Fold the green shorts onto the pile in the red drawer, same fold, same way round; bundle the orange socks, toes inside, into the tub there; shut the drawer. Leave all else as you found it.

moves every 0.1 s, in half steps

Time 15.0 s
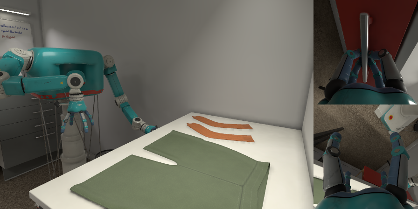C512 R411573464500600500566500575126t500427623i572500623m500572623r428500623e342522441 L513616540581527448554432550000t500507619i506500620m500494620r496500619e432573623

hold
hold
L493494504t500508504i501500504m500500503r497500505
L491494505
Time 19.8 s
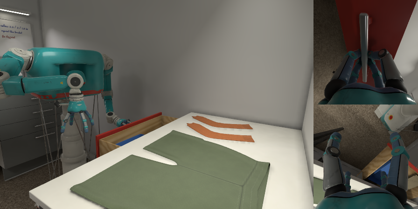C512 R411573464500600500566500575126t500427623i572500623m500572623r428500623e342522441 L458616575581527448554432549000t500507619i505500622m500494622r497500621e394564662

L473494515
L476494512
L479494510
L482494507
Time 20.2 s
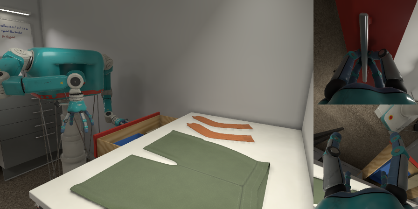C512 R411573464500600500566500575126t500427623i572500623m500572623r428500623e342522441 L454616578581527448554432549000t500507619i505500622m500494622r497500621e392563664

L487494506
L488494505
hold
hold
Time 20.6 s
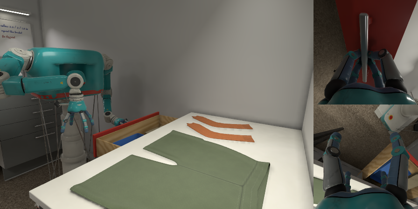C512 R411573464500600500566500575126t500427623i572500623m500572623r428500623e342522441 L453616578581526448554432550000t500507619i505500622m500494622r497500621e392562664

hold
L491494502
L487494506
L482494507
L481494508
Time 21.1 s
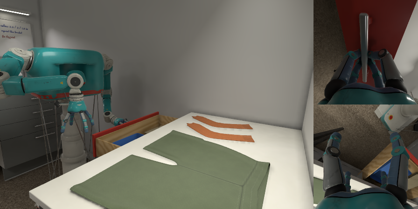C512 R411573464500600500566500575126t500427623i572500623m500572623r428500623e342522441 L452616579581526448554432550000t500507619i505500622m500494622r497500621e391562665

L482494507
L482494507
L482494507
L482494507
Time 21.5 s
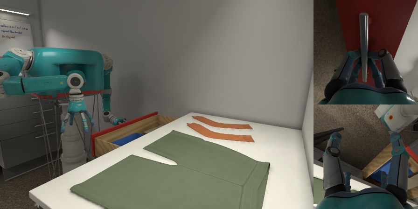C512 R411573464500600500566500575126t500427623i572500623m500572623r428500623e342522441 L450616580581526448554432550000t500507619i505500622m500494622r497500621e390561666

L482494507
L481494508
L481494508
L482494507
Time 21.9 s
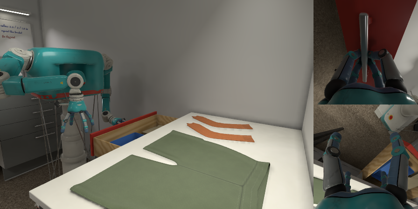C512 R411573464500600500566500575126t500427623i572500623m500572623r428500623e342522441 L448616582581526448554432549000t500507619i505500622m500494622r497500621e390560667

L482494507
L482494507
L482494507
L482494507
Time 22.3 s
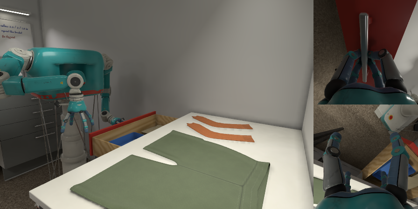C512 R411573464500600500566500575126t500427623i572500623m500572623r428500623e342522441 L446616583581526448554432549000t500507619i505500622m500494622r497500621e389559668

L481494508
L481494508
L481494508
L482494507
